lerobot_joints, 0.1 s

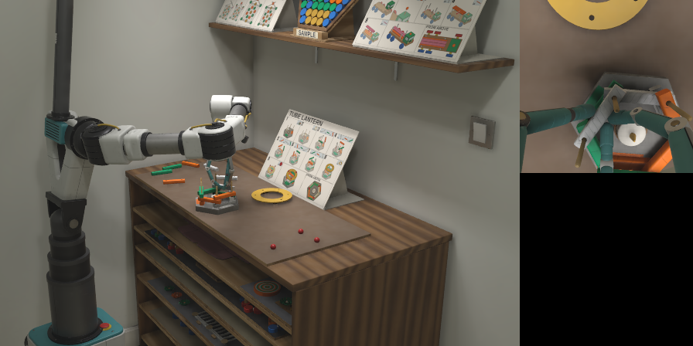R joints 110 61 -96 107 -83 94 15, 493 -249 70, 0 0 -100, -86 -52 0, 13, tips 0 -21 199, 5 6 199, -8 5 198. Torso joints 248. Base. Camera -819 -2055 863, 60 73 -32, 77 -63 0
{"j1.pos": 110.4, "j2.pos": 61.1, "j3.pos": -95.8, "j4.pos": 107.4, "j5.pos": -82.9, "j6.pos": 93.5, "j7.pos": 15.0, "grip.pos": 7, "thumb_x.pos": 0.0, "thumb_y.pos": -21.2, "thumb_z.pos": 199.3, "index_x.pos": 5.1, "index_y.pos": 5.6, "index_z.pos": 199.1, "middle_x.pos": -7.9, "middle_y.pos": 5.1, "middle_z.pos": 198.2, "t1.pos": 247.6, "forward.pos": 0.0, "left.pos": 0.0, "turn_left.pos": 0.0}

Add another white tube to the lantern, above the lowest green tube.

{"j1.pos": 110.5, "j2.pos": 60.9, "j3.pos": -95.8, "j4.pos": 107.4, "j5.pos": -82.8, "j6.pos": 93.6, "j7.pos": 15.1, "grip.pos": 10, "thumb_x.pos": 0.0, "thumb_y.pos": -23.7, "thumb_z.pos": 199.3, "index_x.pos": 6.8, "index_y.pos": 6.4, "index_z.pos": 199.1, "middle_x.pos": -10.1, "middle_y.pos": 5.8, "middle_z.pos": 198.1, "t1.pos": 247.6, "forward.pos": 0.0, "left.pos": 0.1, "turn_left.pos": 0.0}
